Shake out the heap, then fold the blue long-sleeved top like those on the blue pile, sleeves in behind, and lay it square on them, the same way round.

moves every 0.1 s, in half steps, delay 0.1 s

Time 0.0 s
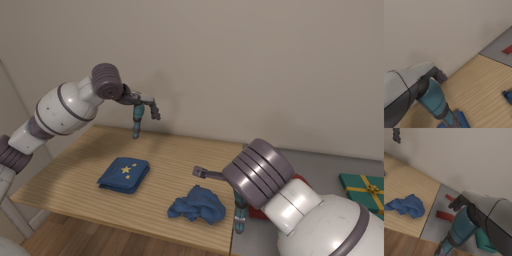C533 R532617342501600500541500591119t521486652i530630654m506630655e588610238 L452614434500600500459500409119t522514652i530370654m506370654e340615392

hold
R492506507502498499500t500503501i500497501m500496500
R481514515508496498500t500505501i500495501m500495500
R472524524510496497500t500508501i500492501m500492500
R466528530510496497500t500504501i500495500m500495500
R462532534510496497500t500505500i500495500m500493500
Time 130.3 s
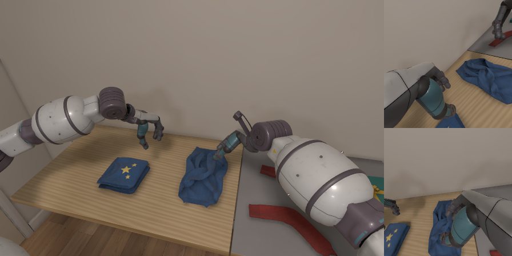C533 R519631410427567512539526588050t521523653i530593654m506593654e581594269 L453635435500600500444500417050t521477653i530407655m506406654e329609388

R459462513483532578500e505516493
R469460514480536581500e505516493
R482460517475538584500e506514490 Le500500500
R495458521473538588500e504512491
R506464524469538590500e503512494
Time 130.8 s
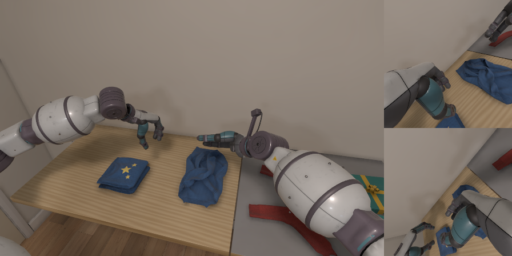C533 R508618414406507534529568567050t521523653i530593654m506593654e582597267 L454635435500600500444500417050t521477653i530407655m506406654e329609388

R521466525467538591500e503514494
R533468528466540593500e507514492
R545472528465540594500e505512493
R551476527464540597500e504508495
R559486525464540597500e503506496
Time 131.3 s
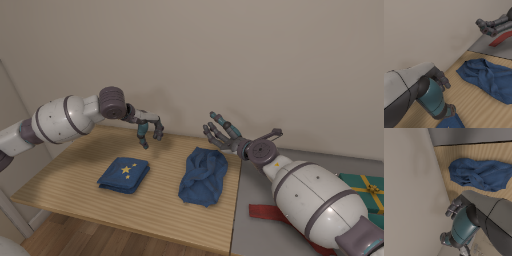C533 R516606423445455571477589539050t521523653i530593654m506593654e583600265 L454634435500600500444500417050t521477653i530407655m506406654e329609388

R563492523466540596500
R561500517467538598500
R558512510467538598500
R554524503467538595500
R546534498466536593500
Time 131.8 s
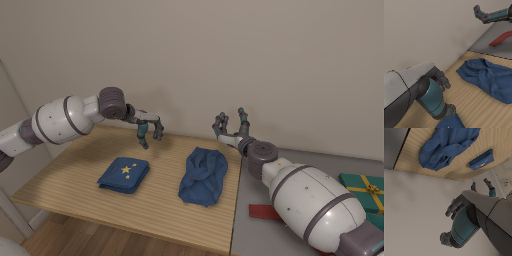C533 R536605430518467593420551533050t521523653i530593654m506593654e583601264 L453635435500600500444500417050t521477653i530407655m506406654e329609388

R538544491467536591500
R527548483467536586500
R517554477468534583500
R508554473470534578500
R499554469469534574500e502504499 Le500502500
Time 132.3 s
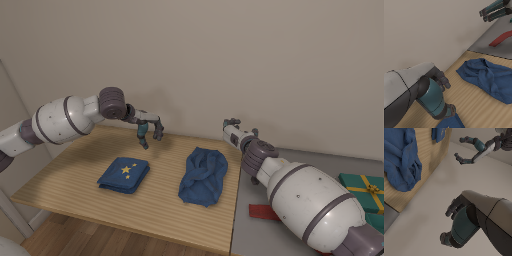C533 R547620426552528581418492556050t521523653i530593654m506593654e583602263 L453635435500600500444500417050t521477653i530407655m506406654e329609388

R493552465469534569500e501496497
R486546462471532564500e502498495
R479544461471530559500e500500500
R477540462472528554500e499502503
R476534465474528548500e502504499
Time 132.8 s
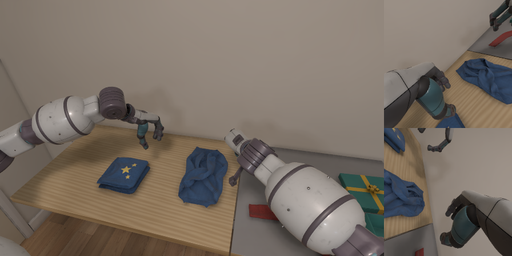C533 R544636415538578550453469583050t521523653i530593654m506593654e584603263 L453635435500600500444500417050t521477653i530407655m506406654e329609388

R476530465475526543500e500502500 Le500498500
R477524467477522537500e501498497
R478516469480518531500
R479520470482516526500
R481510478484514520500
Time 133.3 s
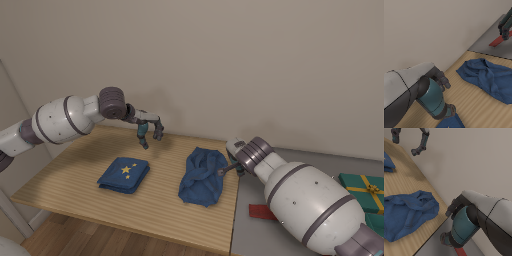C533 R536645404512596525485477596050t521523653i530593654m506593654e584603262 L453635435500600500444500417050t521477653i530407655m506406654e329609388

R484510484486512517500
R489506488491508512500
R493504492495504507500
R497502495497502504500
hold
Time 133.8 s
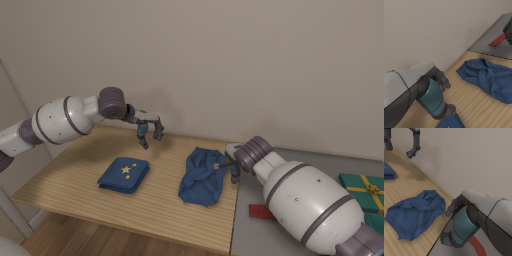C533 R532647400500599515497486599050t521523653i530593654m506593654e584603263 L453635435500600500444500417050t521477653i530407655m506406654e329609388

hold
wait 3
R503500501
hold
R500502500
hold
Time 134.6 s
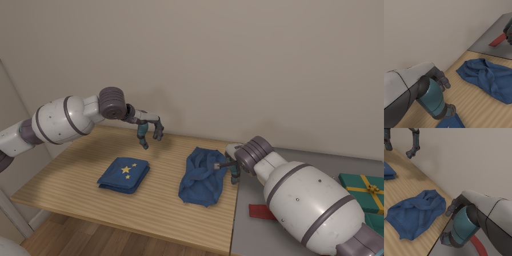C533 R532647399500599514497486599050t521523653i530593654m506593654e584603263 L453635435500600500444500417050t521477653i530407655m506406654e329609388

hold
L512516514500498500500t500499500i500502500m500501500
L524534528500494500500t501497499i500503499
L533548536500492500500t501488498i499509498m500503499
L540552540500492500500t500497500i500503500m500502500e542512514
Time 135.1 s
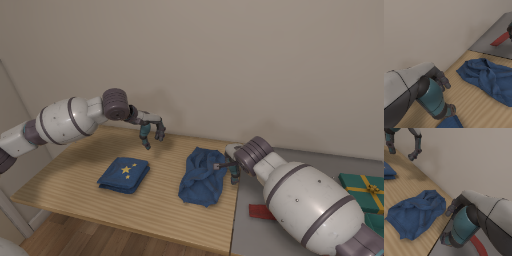C533 R532647399500599514497486599050t521523653i530593654m506593654e584604263 L456638438500600500446500416048t521476653i530409655m506407654e332611389

L541556542501494502500t500498501i500502501m500504501
L540558540503494501500t500500501i500501501
L540562540502492499500m500504500
L539560538502492499500t500497499i500504499m500502499
L536558533502492499500t501486497i500510498m500505498
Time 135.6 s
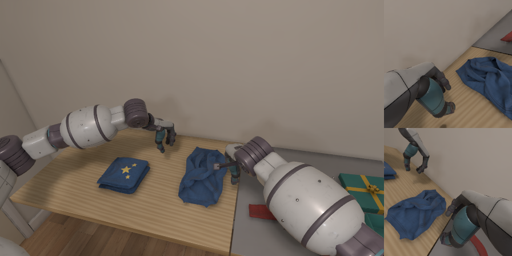C533 R532647399500599514497486599050t521523653i530593654m506593654e584603263 L467653449500600500451500413037t522470653i530414655m506411655e344616393

L533554528502492499500t500499500i500503500m500503500e535520506
L528552521502490499500t500500501m500504501e532516505
L522550520502488499500t499503502i500498501m500503501e530518504
L520550516502488499500t500499500i500502500m499500500e527518504
L519550515500488500500t501490498i500508499m500502499e529520503
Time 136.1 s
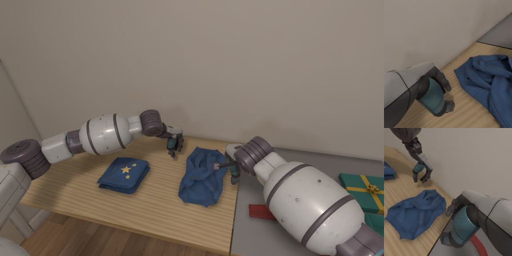C533 R532647399500599514497486599050t521523653i530593654m506593654e584603263 L475668456500600500459500409028t522466653i530418654m506417655e354622395

L519540510500488500500t500499500i500499500m500501500
L521528505502488499500t500495499i500501499m500503499
L521516500t499504501i500497500m500500501
L527510495i500499501m500501501
L528506494m500501501
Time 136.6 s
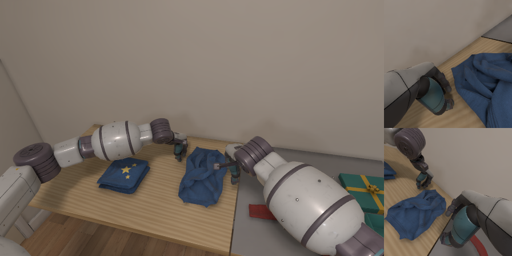C533 R532647399500599514497486599050t521523653i530593654m506593654e584603263 L480677458500600500469500405021t522461652i530421654m506419654e361626396

L529504491
L531500490
L529498491
L529498491e526490502
L530498493e528490501
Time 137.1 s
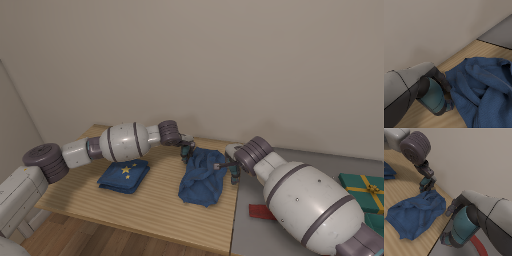C533 R532647399500599514497486599050t521523653i530593654m506593654e584603263 L488678456500600500469500405024t521464653i530420655m506420655e368627396

L528496494
L526498493
L523496492
L521492493
L519486494
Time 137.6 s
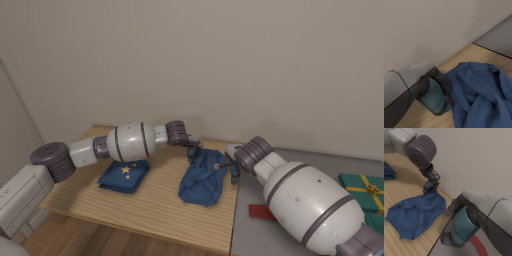C533 R532647399500599514497486599050t521523653i530593654m506593654e584603263 L496677454500600500469500405024t521464653i530420655m506420655e375626396

L514484497t500501501i500499500m500499500
L505478497t500501501
L500472496t500501500
L496464493t500501500i500499500m500498500
L495462491t500500499i500500499m500500499
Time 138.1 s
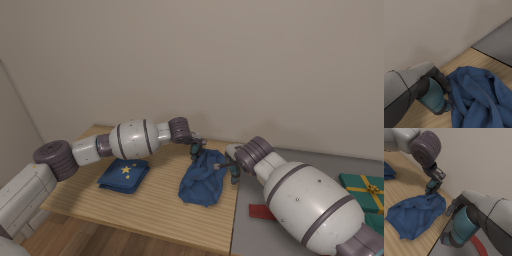C533 R532647399500599514497486599050t521523653i530593654m506593654e584603263 L498672453500600500469500405026t521465654i530419655m506419655e378624396

L493464490t500502500i500498500m500498500e492476502
L492466489t500501500i500499500m500499500
L489468483500504500500t500503500i500497500m500497500
L484470479502510499500t500502500i500499500m500499500
L478472471504512498500t500503500i500498500m500498500
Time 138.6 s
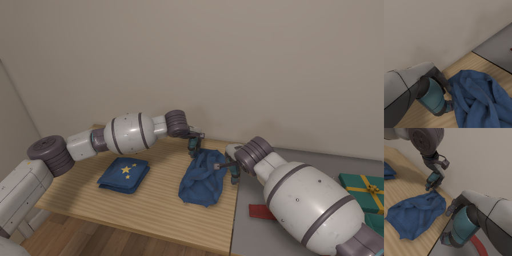C533 R532647399499599514497486599050t521523653i530593654m506593654e584603263 L497662450501600501468501405029t521467653i530417655m506417655e375619396

L473472467505512497500t500501500
L469474460505512497500t500502500i500498500m500498500e449490498
L467474456504512498500i500499500m500499500e444488497
L463474452504512498500t500503500i500497500m500498500e445490496
L460476451504512498500t501501500i500499500m500499500e444494494
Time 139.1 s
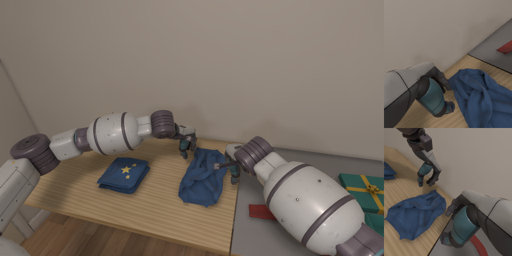C533 R532647399499599514497486599050t521523653i530593654m506593654e584603263 L489655440503600506457506410034t521469653i530415655m506414655e362617396

L460478451504512498500t501503500i500498500m500497500e443494492
L459480449502512499500t500501500m500499500e445496491
L460484451502512499500t500503500i500498500m500497500e444496489
L464486454504512498500t500501500m500499500
L466488459504512498500t500503500i500498500m500498500
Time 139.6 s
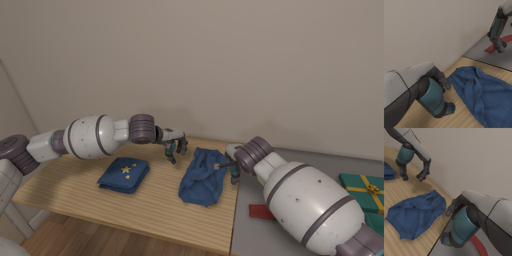C533 R532647399499599514497486599050t521523653i530593654m506593654e584603263 L478649427506599509447511416040t521472653i530412655m506412655e346616394

L471492463502510499500t500502500i500498500
L481494478500506500500
hold
hold
L503502501
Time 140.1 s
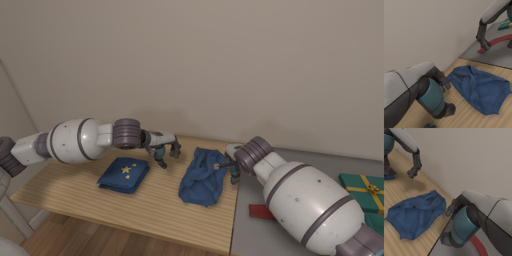C533 R532647399500599514497486599050t521523653i530593654m506593654e584603263 L472647419508599512442514420044t521474653i530410655m506410655e337616391

hold
hold
L502500499
hold
hold
hold
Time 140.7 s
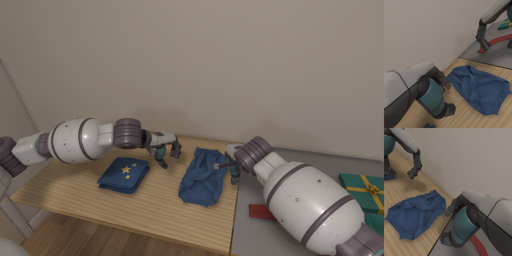C533 R532647399500599514497486599050t521523653i530593654m506593654e584603263 L473647419508599511442513420044t521474653i530410655m506410655e338616392

R490510499t500502500m500499500 L507510492t500499500i500501500
R479520495t501506500i500497500m500498500 L513520482m500501500
R474528494497500499500t500501500i500501500m500499500 L517530477e514508504
R472532495t500506500i500496500m500498500 L517532477498500501500t500499500i500501500e514508504
R468534495498498501500t499500500i500499500 L518534474t500496500i500503500m500501500e516512505
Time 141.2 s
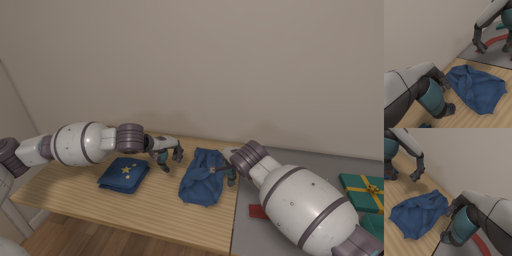C533 R529651398500599513497487599045t522526653i530591654m506592654e584605264 L475651416508599511442513420043t521474653i530410655m506411655e340617392

R468536495498498501500t500502500 L517536473t500498500i500502500m500501500e518514504
R469538494t501509498i500494499m500496499 L517538473498500501500t500497500i500502500m500502500
R470538496t500501500i500498500m500497500 L518538474t500501500m500501500
R472538495497500499500t500503500i500498500m500499500 L515538478t500501500m500501500
R477536495t499497501i500501501m500500501 L515538481498500501500t500501500
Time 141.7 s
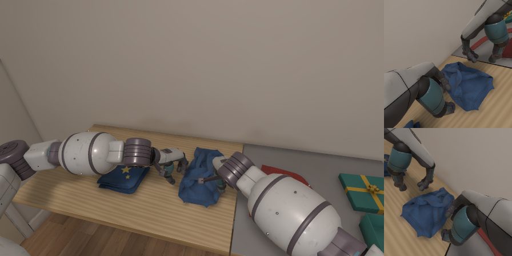C533 R520661397499599512496488599034t522532652i530587654m506588654e583608267 L480661409507599509441512420038t521471653i530413655m506412655e345621393

R479534495t500499500e497508511 L511536483t500499500m500501500
R485532497498498501500t500505499i500496499m500497499e498506508 L508532486i500501500m500501500
R489530497t500500501i500499500m500499500e498508505 L506530490t500497500i500503500
R492530498500500500500t500504500i500497500m500498500 L503530494t500499500i500501500
R492530498t500497501i500501501 L503530496
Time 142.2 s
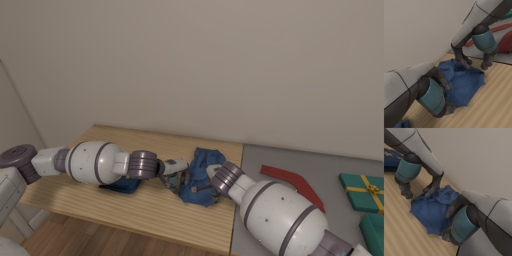C533 R515670396499599510495490599032t522533653i530585654m506586654e582611269 L483670405507599509442511420036t522470653i530414655m506413654e348626394

R495528498t500499500i500499500 L503526496
R496524497t500498500 L503524496m500501500e503506501
R496522497 L501522497
R497520499 L500520500t500499500
R498516501 L500518500
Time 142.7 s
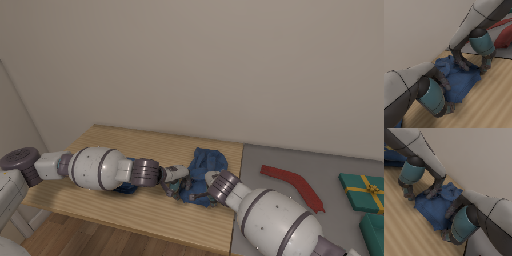C533 R514677395500599510496490599034t521531653i530585654m506586655e582615270 L483677404506599509441511420035t522470653i530414655m506414654e348629394

R500514500 L500514500
R500512500e500498500 L500510500
L500510500
hold
Lt500501500
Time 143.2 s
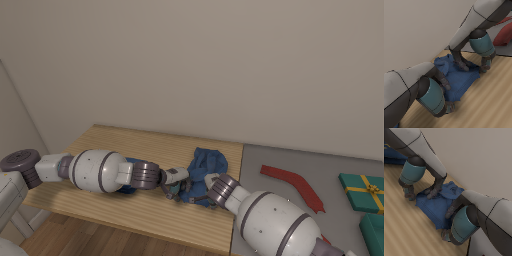C533 R513680395500599511495489599034t521531653i530585654m506586655e582615270 L483680404507599509441511420034t521469653i530414655m506414654e348631393

R503506501m500499500
Rt500499500
hold
R501506502t500501500i500498500m500498500 Lt500500501i500503500m500502500
Rt500502500m500499500 Lt500499500m500501500
R502506504t501510498i500494499m500497499 L502508504t501491498i500507498m500504499
Rt502522494i500487496m500493497 Lt502478494i500514496m500508498
R501506506t502523494i499486496m500492498 L503510505t502477494i500514496
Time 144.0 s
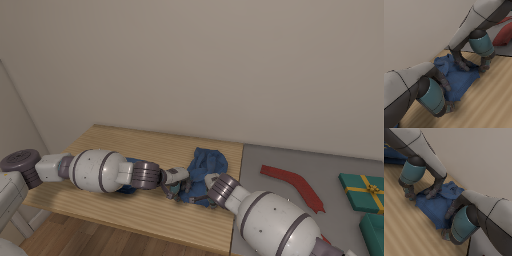C533 R513680395500599510495490599025t522536652i530581654m506583654e582615271 L483680404506599508441511420026t522465652i530420654m506417654e348631393

Rt503529488i499481493m501489496 Lt503474491i499516495m500510497
R499502503t502521491i500486495m501491497 L501502502t503479491i499515495m501510497
R501502502t502519492i500486495m500492498 L501502502t502482492i499514495m501509497
Ri500485495m500494499 Li500514495m500507498
R502500504t502519492i499483494m500494499 L502502504t503485494i500516494m500505499
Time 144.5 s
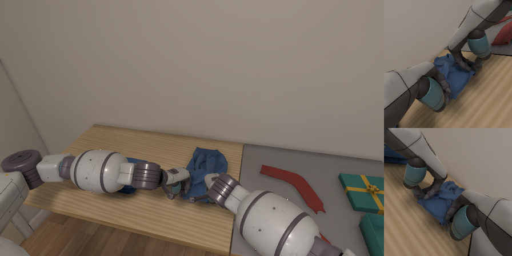C533 R514681396500599510496490599000t523554648i530572652m506571650e582616271 L484681404507599509441511420000t522442646i529431651m507431650e349631393

Rt503520491i499482493m500494499 Lt503484494i500517494m500504500
R499502503t503521491i499481493m500494499 Lt503483493i500519493m500504500
Rt503522490i500480492 L501502502t504482492i500520492m500505499
Ri500479492m501494498 L501502502t504481492i499521492m500505499
Rt503523490i499479492m501493498 Lt503481491i498521491m500505499
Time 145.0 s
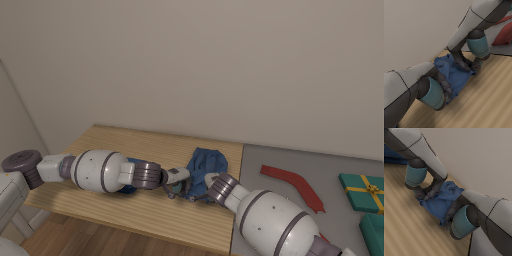C533 R513681397500599510496490599000t523555649i530571653m506568651e582616272 L484681405507599509441511420000t522441647i531431653m506435650e349632393

Ri498479492 Lt503480491
Rt503524489m500493497 Lt504479490i499523490m500505498
Rt504525488i500477490m500492497
Rt504526488 Lm501505498
Lt503479489i496523490m501505498
Rm501492497
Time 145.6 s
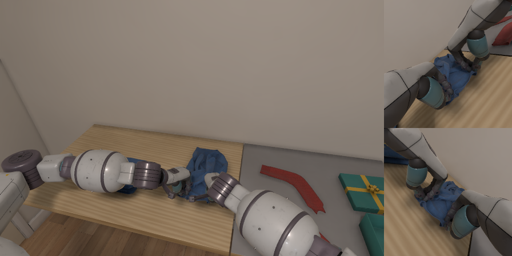C533 R513680397500599510495490599000t521554649i527571654m506568652e582616272 L484681405507599509441511420000t522440648i533432654m506437651e349632393

Ri502476490 Lt504478489m500505498
R501504502m501491496 Lt504478489
Rt505527487 Li498524489m500505498
Lt504477489
Ri504476490m501491496 Li498525489
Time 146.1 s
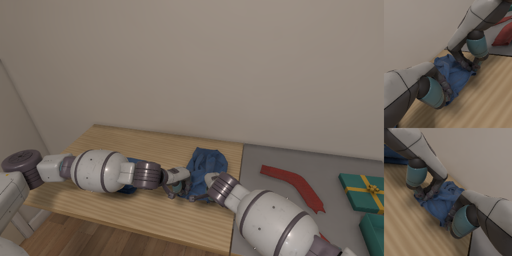C533 R514680397500599511496489599000t521554650i525571654m506567652e582616272 L484680405507599509441511420000t521440648i530431654m506439651e349632393

hold
R501502502 L499502503t505477488i499526488m501506498
R502496504 L500496504
R502488504i500476489 L501488506t504476488
R503478505t503528486 L502478508i499527488
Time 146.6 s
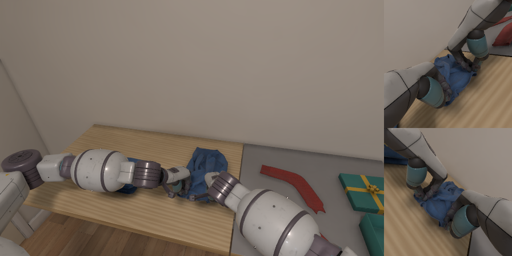C533 R514680397500599510496490599000t523554650i529570654m506566652e582615272 L484680405507599509441511420000t521440649i529431655m506439652e349631393

R502472508 L500472509
R503470510t502527487i491482491m501492496 L500472509m500506496
R503472510i490484493m501491496 L499472507t504475487e501480502
R505476509i492482491 L501476506m501506497
R503484505i499477489 L501482506m501506497
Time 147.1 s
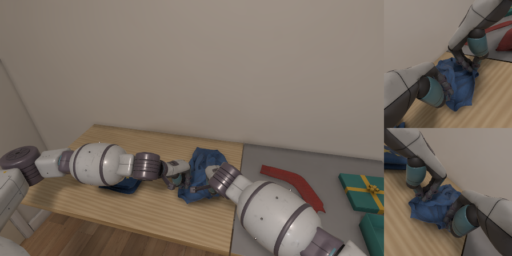C533 R515672400500599510495490599000t520557649i530568654m506569654e581613273 L484673408507599509441511420000t522440649i533432655m505440651e349628394

R501492502m501487494
Rt509527487 L500498500
R500500500 Lt503479489i496523489m500505497
R500500500i501476489 L500500500t502486493i497519492m500502499
Lt501493496i498514495m500500501
Lt500500499i498509497m500497502
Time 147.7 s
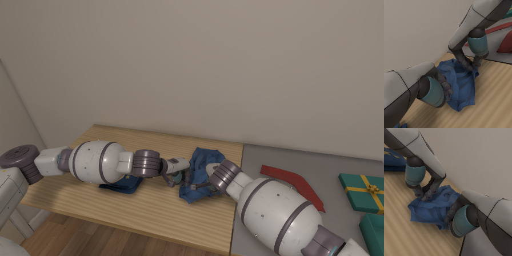C533 R515671400500599510496490599000t518556650i528568654m506570655e581612273 L484671408507599509441511420000t522440649i532432655m505440651e349627394

Lt499507501i497503499m500495502
Lt498508502i499501500m499495502
L501500497t498508501i501500500m499494502
L500500496502498499500t499508501i501498500m499496501
L501500493t500510502i499493501m500493501
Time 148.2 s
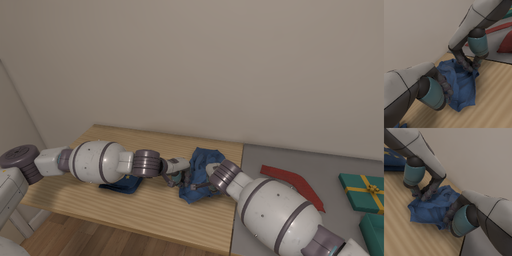C533 R515671400500599510496490599000t519556650i531567654m506569654e581612273 L484671408507599509441511420000t520448651i532433655m505435654e349627394

L502502492t500506502i499495501m501496501
L502502492502498499500t501506501i498494500m501494500
L501502493t501501501i499499499m501498500
L501502493502498499500t501504500i499496499m500495500
L501502493502498499500t500501501i499499500m500498500
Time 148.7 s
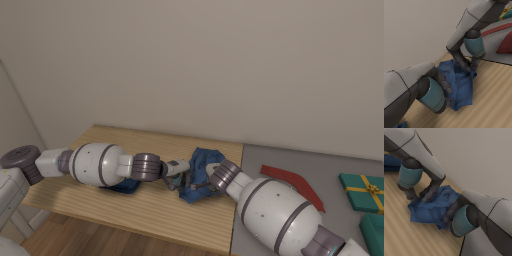C533 R515671400500599510496490599000t519556650i531567654m506569654e581612273 L485671406507599510443513419011t521458652i531426655m505427655e350627394

L502504492502498499500t500504500i499496500m500495500
L502504492t501501501i499500500m500499500
L501504493502498499500t501504500i500496499m500496500
L501504493t501500501i500500499m501500500
L500504496502498499500t500503500i500496500m500497500
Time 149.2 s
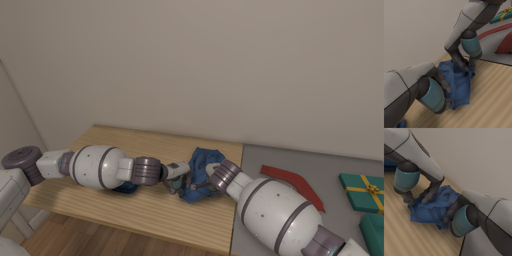C533 R515671400500599510496490599000t519556650i531567654m506569654e581612273 L485672404508599512445515418017t521461653i530424655m505423655e351628394

L501506497t500506500i500494500m500494500
L501508497t500509500i500490501m500491500
L499512498t500509500i500491500m500491500
L499516498
L500520500
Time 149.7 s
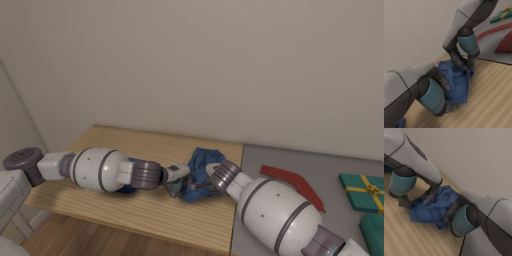C533 R515671400500599510496490599000t519556650i531567654m506569654e581612273 L485674403509599513445515418035t521470654i530414655m506414655e351630394

L500522500e502506499
L500520500e502504499
L500516500e497506499
L500512500
hold
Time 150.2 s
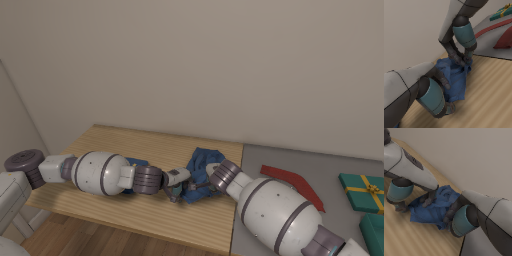C533 R515671400500599510496490599000t519556650i531567654m506569654e581612273 L485679403509599513445515418041t521472653i530411655m506411655e351632394

L500508500
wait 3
Lt500502500
hold
hold
Lt501502500
L500508500502498499500t500501500m500501500
L500508500505500497500t501495499i500504499m500503499
L500508500507500496500t501486497i500510498m500505498
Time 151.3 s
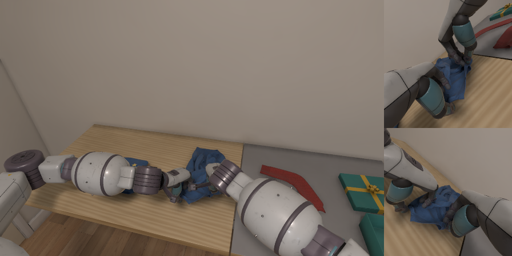C533 R515671400500599510496490599000t519556650i531567654m506569654e581612273 L485679403508599513446515417040t521472653i530411655m506411655e351632394

L501508502505500497500t503473493i500517496m500509497
L501508502505500497500t502475493i500515496m500508497
L501504502507500496500t503474490i500517494m500511497
L500500500506500494500t502483494i500513496m500509498
L499500498504500495500t501488496m500508499
